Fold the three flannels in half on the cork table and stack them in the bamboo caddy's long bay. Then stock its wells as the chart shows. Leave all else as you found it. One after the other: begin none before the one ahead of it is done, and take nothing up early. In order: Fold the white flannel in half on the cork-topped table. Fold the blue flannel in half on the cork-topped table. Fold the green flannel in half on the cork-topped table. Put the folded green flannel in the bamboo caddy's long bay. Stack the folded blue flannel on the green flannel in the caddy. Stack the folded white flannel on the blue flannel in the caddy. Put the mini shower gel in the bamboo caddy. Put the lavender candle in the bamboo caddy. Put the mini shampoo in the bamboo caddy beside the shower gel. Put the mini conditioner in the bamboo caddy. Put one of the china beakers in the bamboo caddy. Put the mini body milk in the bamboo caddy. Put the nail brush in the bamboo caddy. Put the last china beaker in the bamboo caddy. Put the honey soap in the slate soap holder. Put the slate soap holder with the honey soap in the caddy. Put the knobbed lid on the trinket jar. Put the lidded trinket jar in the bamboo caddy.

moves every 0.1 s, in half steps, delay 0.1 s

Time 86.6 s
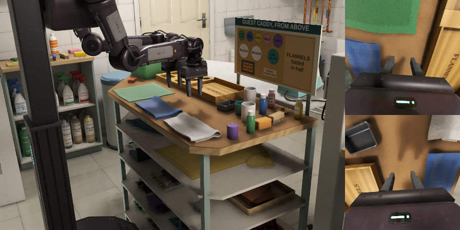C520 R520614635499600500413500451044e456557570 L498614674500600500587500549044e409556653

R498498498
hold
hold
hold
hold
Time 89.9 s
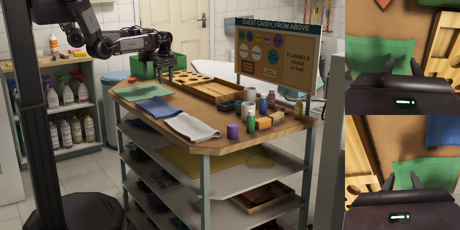C520 R486614693499600500412500453044e421556629 L465614733500600500588500547044e375556714

R496516504 L500516506
R496524508500498500500 L500524510500498500500
R495528512 L497528512
R495528512500498498500 L497530512
R496526508 L498526508
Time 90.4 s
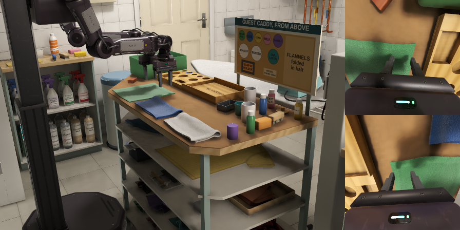C520 R486620695499600500413500452044e422556631 L465620735500600500588500548044e377556714

R496522504 L498522504500498500500
R498518500 L498518502
R498516498 L498516500
R498512498 L498514498
R498510498 L498510498
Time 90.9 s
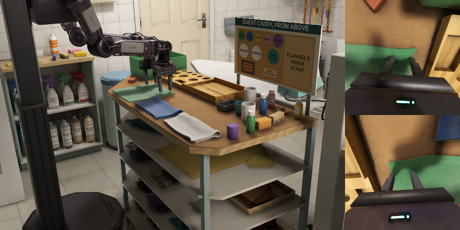C520 R485626696500600500413500451044e422555632 L465626736500600499587500549044e378555714

R498508498 L498506500
R498504500 L498504500
hold
hold
R498500500500500500494 L498502500500500500494
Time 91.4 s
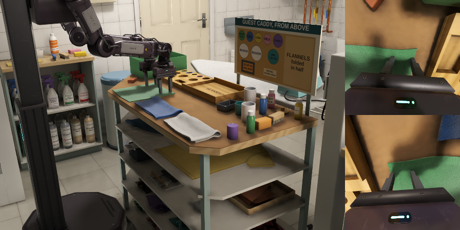C520 R485628696500600500413500451044e423555633 L465628736500600500587500549044e378555714

hold
hold
hold
hold
hold
R498500498500500500496 L496502500500500500496
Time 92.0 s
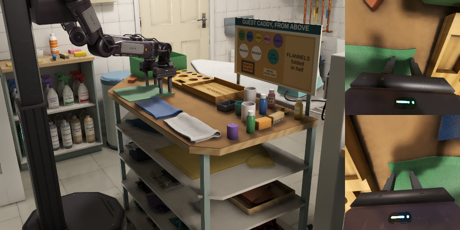C520 R485628696500600500413500451039e423555633 L465628736500600500587500549039e378555714

R496500498 L494502498
R496500496500500500495 L492502498500500500494
R494500496 L492502496
R494502496500500500496 L492502496500500500496
R494502496 L490502496
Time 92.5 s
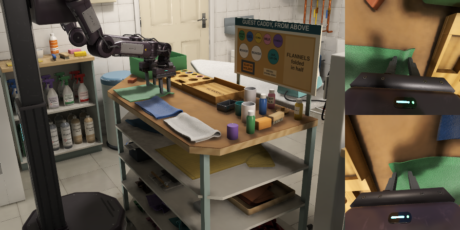C520 R485628696500600500413500451027e422555632 L464628736501600500587500549026e377555714

R492500496500500500495 L490502496500500500495
R492500494 L490502496
R494502496500500500496 L490502498500500502496
R494500496 L490502496
R494500496498500500495 L492502496500500502495
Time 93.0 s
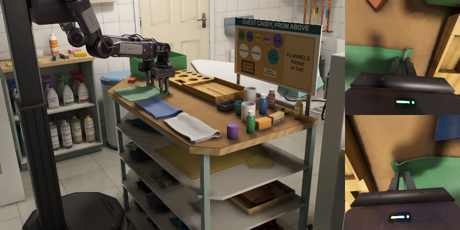C520 R484628696500600500413500451018e421556631 L463628735501600500587500549017e376556714

R492502494 L490502496
R494500496500500500495 L492502498500500500495
R494500496 L490502496
R494502496 L490502496
R492502494500500500495 L490502496
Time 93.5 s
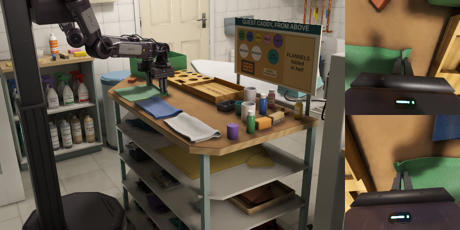C520 R483628695500600500413500451008e420556630 L462628735501600500587499549007e375557713

R490500494 L490502496
L490502496
hold
hold
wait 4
R494494496 L492496496500500500500
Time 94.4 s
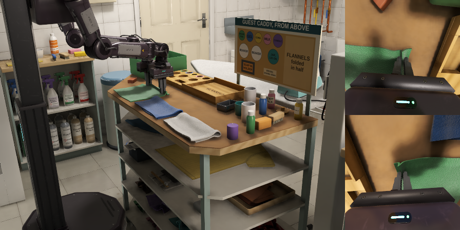C520 R482628694500600500413500451004e419557630 L462628734501600500587499549007e374557713

R492488496500500498500 L490490496502500498500
R492484496502500496500 L490484496502500496495
R492482496504500494500 L490482496502500496500
R492480494504502492500 L490480496504500494500
R490480494504502492500 L488480495506500492500
